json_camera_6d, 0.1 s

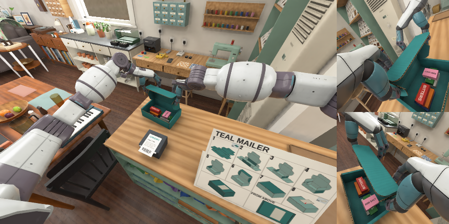R 44 -83 758, -23 67 71, -11 -74 67, 52, tips 22 21 153, 30 94 154, 6 94 154. L -102 -152 813, 24 68 70, -92 39 -7, 53, tips 21 -21 153, 30 -95 155, 6 -95 154. Base. Head 6 46. Camera 660, 0 -70 -72
{"right": {"position": [0.044, -0.083, 0.758], "rotation": [-0.967, -0.076, -0.243, -0.109, -0.739, 0.665], "gripper": 0.052, "thumb": [0.022, 0.021, 0.153], "index": [0.030, 0.094, 0.154], "middle": [0.006, 0.094, 0.154]}, "left": {"position": [-0.102, -0.152, 0.813], "rotation": [0.316, 0.624, -0.715, -0.919, 0.389, -0.066], "gripper": 0.053, "thumb": [0.021, -0.021, 0.153], "index": [0.030, -0.095, 0.155], "middle": [0.006, -0.095, 0.154]}, "base": [0.000, 0.000, 0.000], "head": [0.100, 0.801]}

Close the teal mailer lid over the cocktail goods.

{"right": {"position": [0.039, -0.074, 0.759], "rotation": [-0.971, -0.056, -0.231, -0.110, -0.755, 0.646], "gripper": 0.051, "thumb": [0.023, 0.023, 0.153], "index": [0.030, 0.094, 0.154], "middle": [0.006, 0.094, 0.154]}, "left": {"position": [-0.107, -0.141, 0.814], "rotation": [0.314, 0.648, -0.693, -0.912, 0.408, -0.031], "gripper": 0.052, "thumb": [0.023, -0.022, 0.153], "index": [0.030, -0.095, 0.154], "middle": [0.006, -0.095, 0.155]}, "base": [0.000, 0.000, 0.000], "head": [0.100, 0.801]}
